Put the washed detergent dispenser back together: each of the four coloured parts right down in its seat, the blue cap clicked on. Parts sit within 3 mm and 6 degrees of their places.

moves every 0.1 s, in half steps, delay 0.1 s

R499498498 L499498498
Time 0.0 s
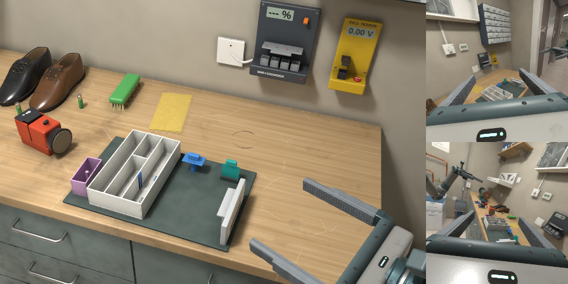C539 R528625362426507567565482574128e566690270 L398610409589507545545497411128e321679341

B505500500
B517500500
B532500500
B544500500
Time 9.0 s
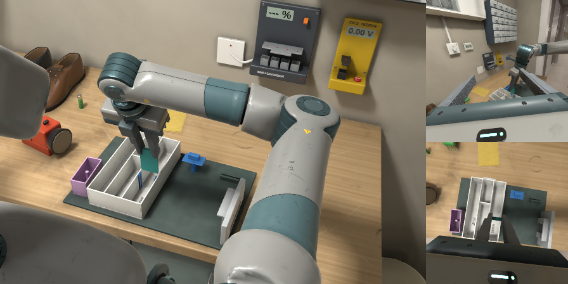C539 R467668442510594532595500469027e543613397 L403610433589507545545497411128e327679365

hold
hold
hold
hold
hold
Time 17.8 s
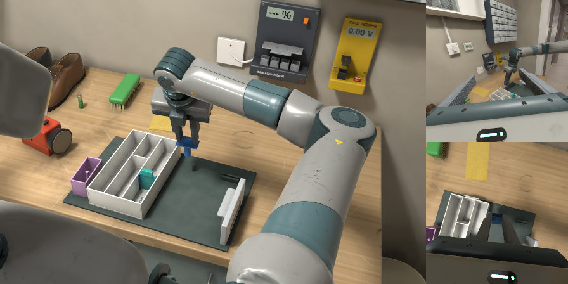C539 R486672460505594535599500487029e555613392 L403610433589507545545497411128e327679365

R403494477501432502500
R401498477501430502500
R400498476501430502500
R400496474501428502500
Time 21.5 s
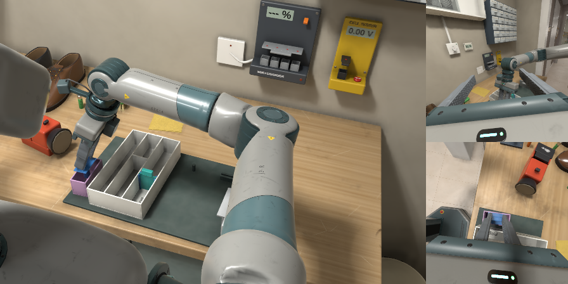C539 R427680446464593509525500597029e527621400 L403610433589507545545497411128e327679365

R501512497
R501512497
R503512497
R503512497
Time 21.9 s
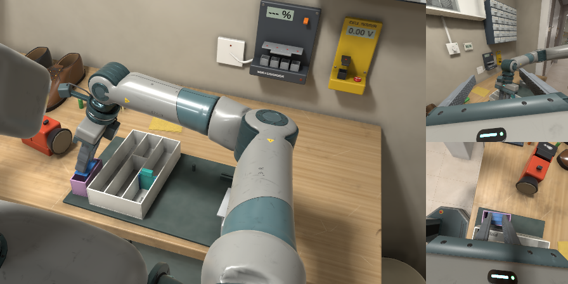C539 R427683446464593509525500597029e527623400 L403610433589507545545497411128e327679365

R503512497
R501512497
R501510497
R501514497
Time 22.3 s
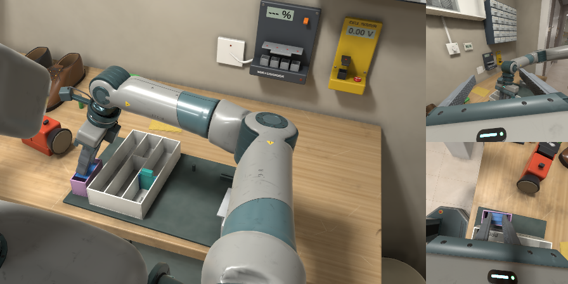C539 R427684446464593509525500597029e527624400 L403610433589507545545497411128e327679365

R501514497
R501514497
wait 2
R501510497
R501504497
R501488497
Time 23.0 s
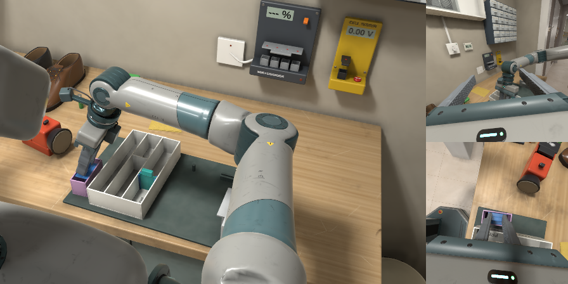C539 R427685446464593510525500597029e527624400 L403610433589507545545497411128e327679365

R501468497
R501440497
R506418498
R520418508500502500500
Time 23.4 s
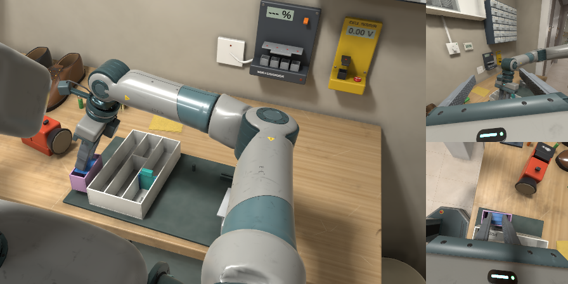C539 R427679446464593509525500597029e527622400 L403610433589507545545497411128e327679365

R537426521
R565450541500504500500
R587470554500504500500
R603486564500506500500
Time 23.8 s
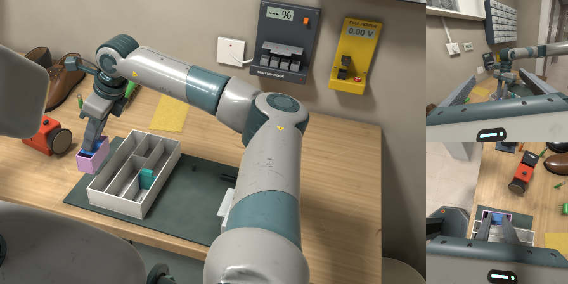C539 R436667452465593510527500596029e532614400 L403610433589507545545497411128e327679365

R606492567500508500500
R606494567500508500500
R600496562
R581502550500504500500
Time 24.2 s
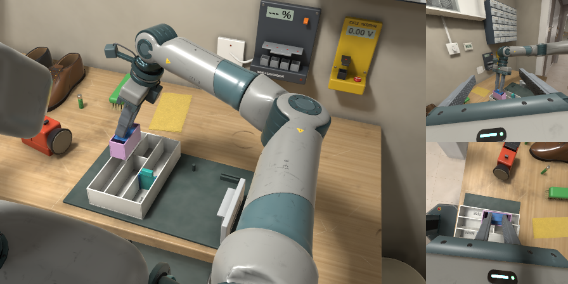C539 R454667464465593511531501595029e540613398 L403610433589507545545497411128e327679365

R559508536502504499500
R534512518
R515512507
hold
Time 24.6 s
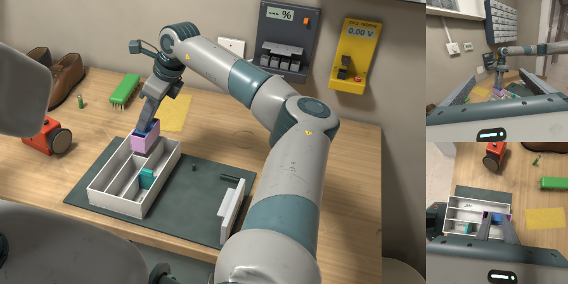C539 R462668469465593512532500595029e542614398 L403610433589507545545497411128e327679365

hold
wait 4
R502498495499500498500
R504498494497500497500
R504500494496500495500
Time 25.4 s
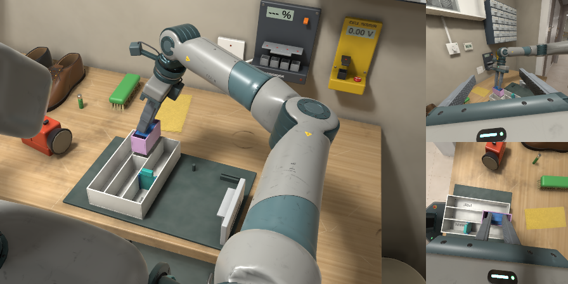C539 R462669469465593512533500595029e542614397 L403610433589507545545497411128e327679365

R503502497
R501506497
R501510497
R501512497
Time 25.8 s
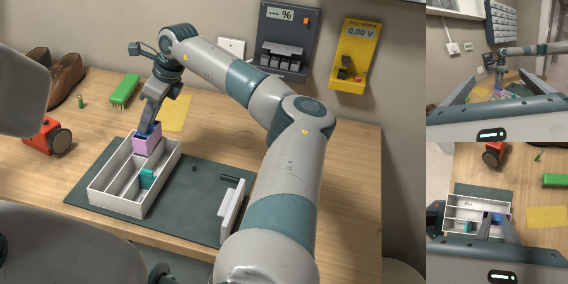C539 R462670469468594510533501595029e541614398 L403610433589507545545497411128e327679365

R501512497
R501512497
R502512495
R502512495
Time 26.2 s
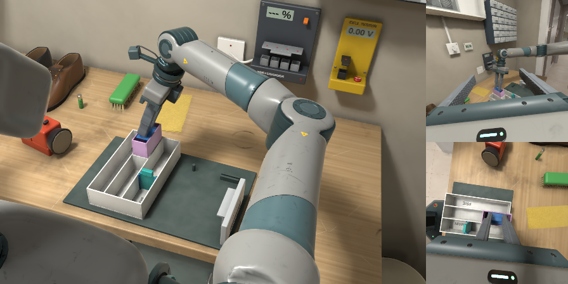C539 R462673469468594510532501595029e541615398 L403610433589507545545497411128e327679365

R502512495
R501512496
R501512496
R501512497
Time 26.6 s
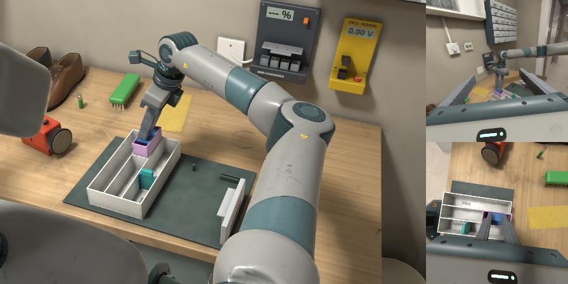C539 R462675469468594511532501595029e541617398 L403610433589507545545497411128e327679365

R501512496
R501512496
R501512496
R502512495
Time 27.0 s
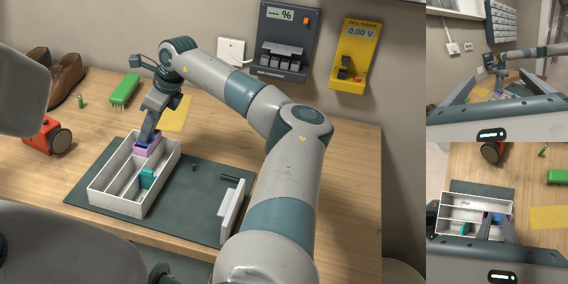C539 R462678469468594511532501595029e541618397 L403610433589507545545497411128e327679365

R502512495
R502512495
R501512496
R501512497
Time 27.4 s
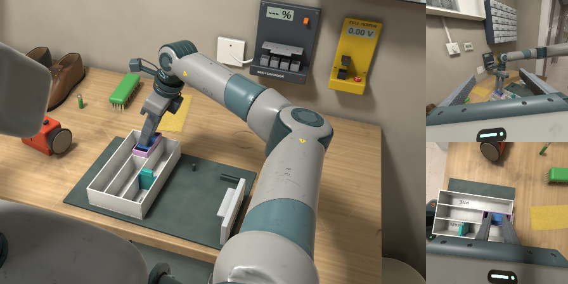C539 R462680469468594511532501595029e541619397 L403610433589507545545497411128e327679365

R501512497
R501512497
R501512496
R501508496
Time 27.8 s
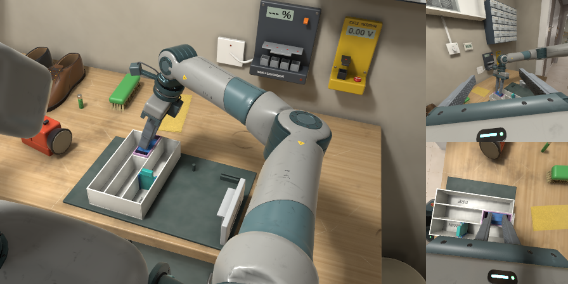C539 R462683469468594510532501595029e540621397 L403610433589507545545497411128e327679365

hold
hold
R501498497500500500513
hold
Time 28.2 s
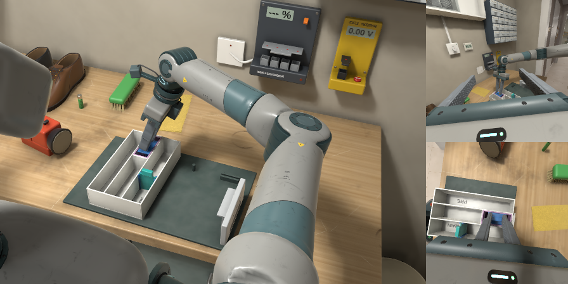C539 R462684469468594511532501595030e540621397 L403610433589507545545497411128e327679365

R501496497
hold
hold
hold
R501488497
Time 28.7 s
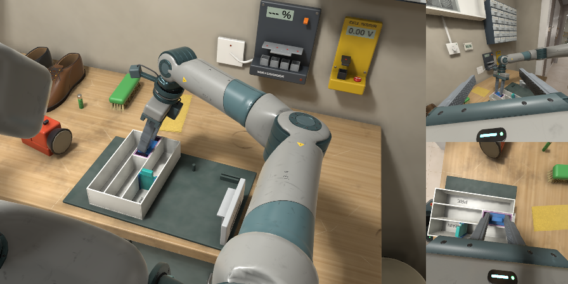C539 R462683469468594510532501595042e540621397 L403610433589507545545497411128e327679365

R503478497
R505458496500502500500
R509442490500506500500
R524438479500518500500
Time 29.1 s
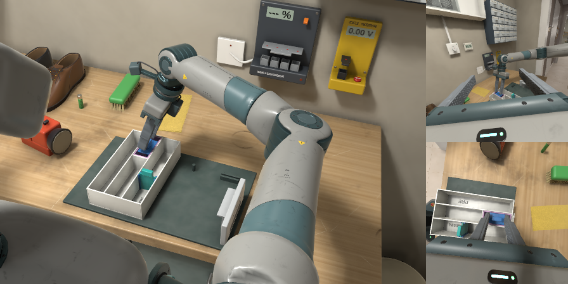C539 R462679469468594511533501594042e541618397 L403610433589507545545497411128e327679365

R542450462499534498497
R564472446499550498500
R576490433497562499496
R584502426497568499500
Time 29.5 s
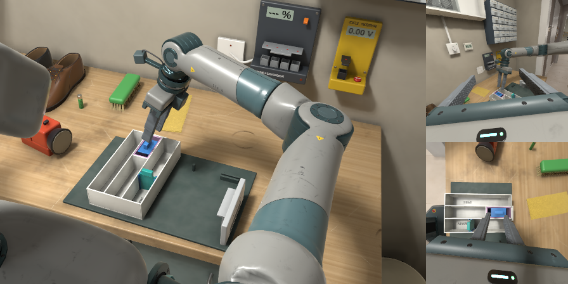C539 R470672462472594517552500585037e554614392 L403610433589507545545497411128e327679365

R586506425497570499500
R587506423496570499500
R587508423495570498497
R589506420495570498500
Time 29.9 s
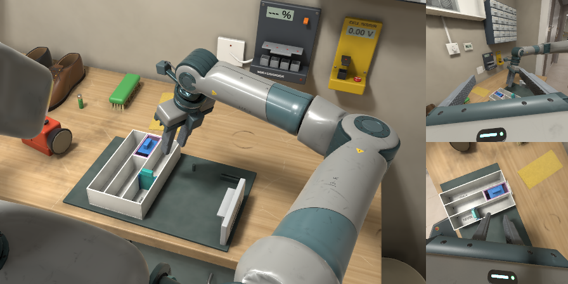C539 R485673450481595526582501557034e569615384 L403610433589507545545497411128e327679365

R589508420495572498500
R589508420496572499500e557500452
R589508420496572499500
R589506420496570499500
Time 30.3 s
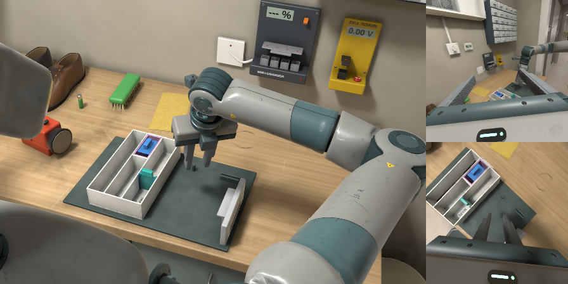C539 R500674437494595530598501517034e580615375 L403610433589507545545497411128e327679365

R586506419496570499500
R577510429496562499500
R562512440496550499500
R542514462497534499500
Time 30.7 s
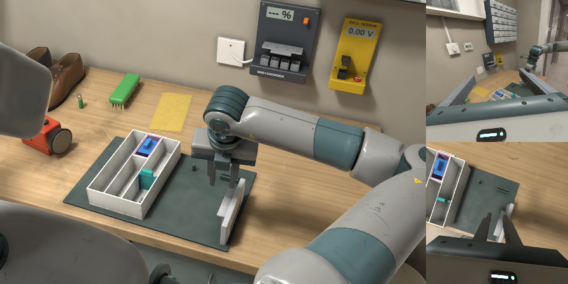C539 R514676424505596528597501478034e587616367 L404610433589507545545497411128e327679365

R524512477497518499500
hold
hold
hold
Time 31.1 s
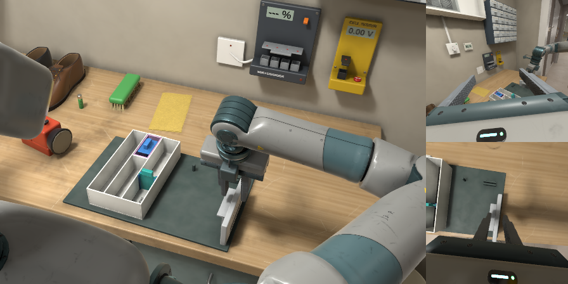C539 R518678420509596526594500467034e588617366 L404610433589507545545497411128e327679365

hold
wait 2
R501504497500500500496
R501512497499500498494
R501522497499498498500
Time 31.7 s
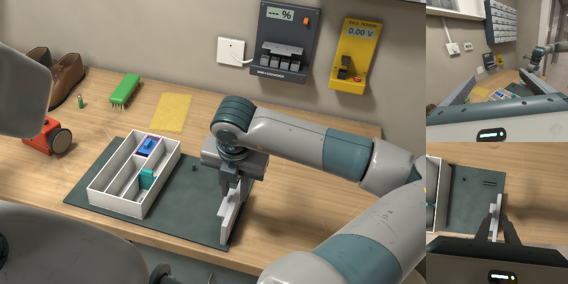C539 R518678420509596526594500467028e588618366 L404610433589507545545497411128e327679365

R501526497
R501524497
R503518497
R501508497
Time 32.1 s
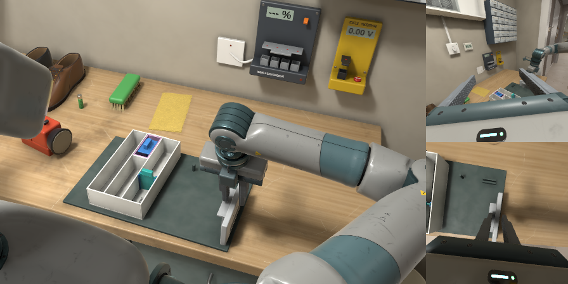C539 R518682420509596526595499468028e588620365 L404610433589507545545497411128e327679365

hold
hold
hold
hold
R501498497500500500472
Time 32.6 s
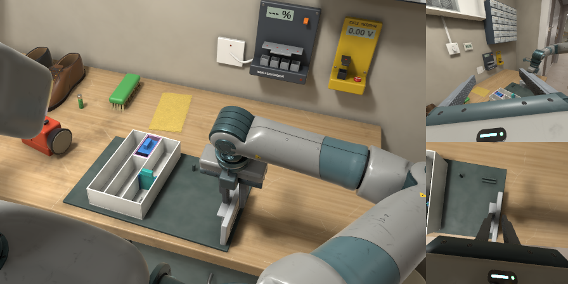C539 R518683420509596526595499468028e588621365 L404610433589507545545497411128e327679365

hold
hold
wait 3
R501492497e501490502
R499480498502498499500
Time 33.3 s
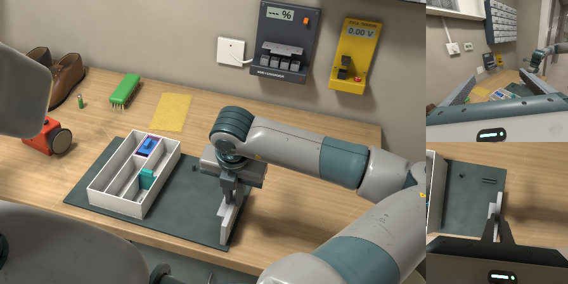C539 R518683420509596526595499468013e588620365 L404610433589507545545497411128e327679365

R495460504502494499500
R488444513500488500500
R470440536500474500500
R455448558500460500500
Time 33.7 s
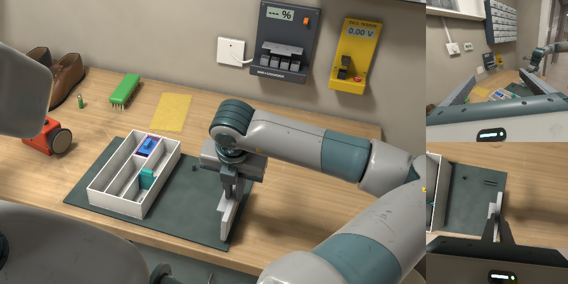C539 R517677421508596526596499472013e587615368 L404610433589507545545497411128e327679365

R437460581501444502500
R427468593501436502500
R422474599501430502500
R420476600503430501500
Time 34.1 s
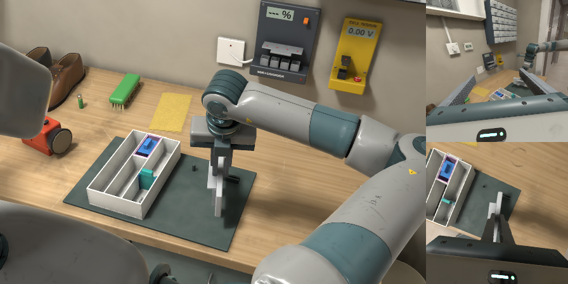C539 R508671433501596527600500499013e581612374 L404610433589507545545497411128e327679365

R420476600503428501500
R422476597503428503500
R422476597503428503500
R422478597503430501500
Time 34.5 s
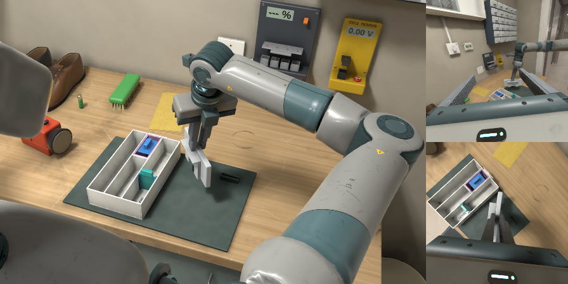C539 R492666453487596523589501546013e566610386 L403610433589507545545497411128e327679365

R422482597503430501500
R424488597501430502500
R428494591501432502500
R432500585503436501500
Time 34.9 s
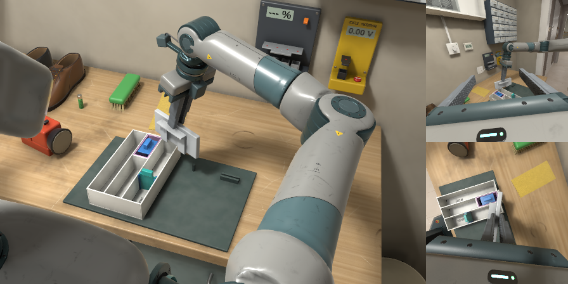C539 R478664470478596515562502578013e546608396 L403610433589507545545497411128e327679365

R444508570502446499500
R457516553502458499500
R475518532502474499500
R490516514
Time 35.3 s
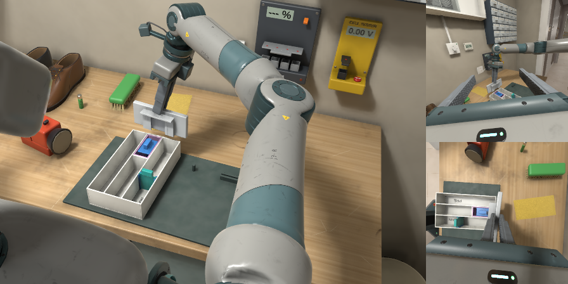C539 R469665481474596508537503593013e529608402 L403610433589507545545497411128e327679365

R501510502
hold
hold
hold
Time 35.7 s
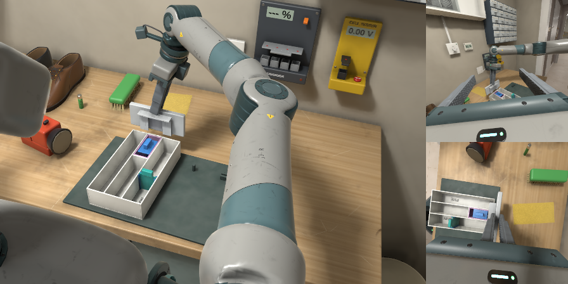C539 R468668484473596507532502595013e524608402 L404610433589507545545497411128e327679365

hold
hold
hold
hold
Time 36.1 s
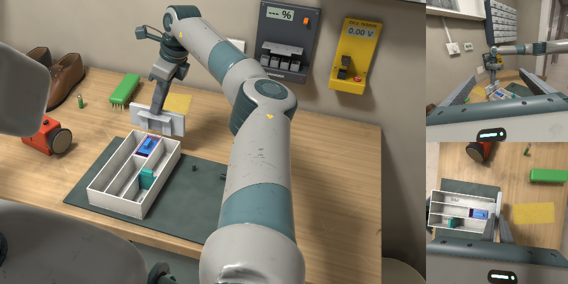C539 R468668484473596507532502595013e524608402 L403610433589507545545497411128e327679365

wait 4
R503498497
R507500495503500501500
R507502495
R507506495503500501500
R503508497
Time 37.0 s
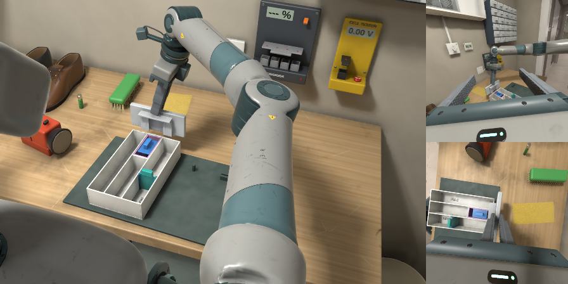C539 R468668484473596508532501595013e526609402 L403610433589507545545497411128e327679365

R503508497
R501506496
R500502494
R502504493
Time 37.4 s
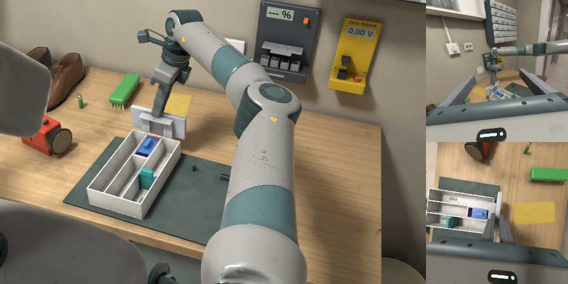C539 R468670484473596508532501595013e526610402 L403610433589507545545497411128e327679365

R502506493
R502510495
R501510496
R501512496
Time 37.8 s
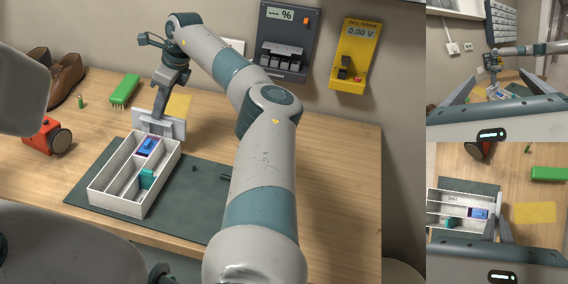C539 R468671483473596509532500595013e527611402 L403610433589507545545497411128e327679365

R501510496
R501512496
R501510496
R501510496
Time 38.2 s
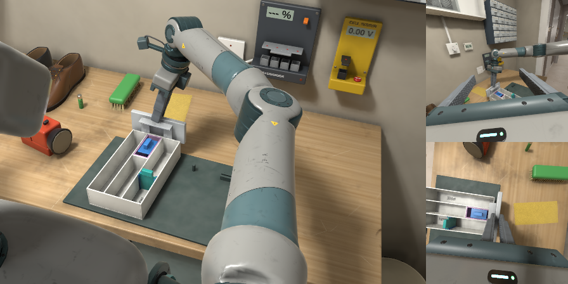C539 R468674483473596509532500595013e527613402 L403610433589507545545497411128e327679365

R501510496
R501510496
R502510495
R502510495
